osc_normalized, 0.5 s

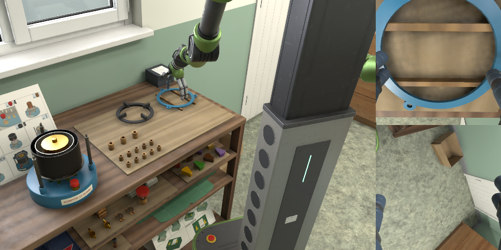R 213 -216 226, 55 3 -84, 84 5 55, 126, tips 0 -75 146, 12 74 147, -12 74 147. L 631 176 60, -1 0 -100, 94 33 -1, 118, tips 0 68 146, 12 -67 146, -12 -67 147. Base. Camera -818 644 909, 77 -29 -57, -33 -94 3

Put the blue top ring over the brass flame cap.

[-0.002, 0.001, 0.001, 0.000, 0.000, 0.000, -1.00, 0.000, 0.000, 0.000, 0.000, 0.000, 0.000, 0.000, 0.000, 0.000, 0.002, -0.001, -0.024, 0.001, -0.010, -0.002, -0.87, 0.000, 0.000, 0.000, 0.000, 0.000, 0.000, 0.000, 0.000, 0.000, 0.000, 0.000, 0.000]
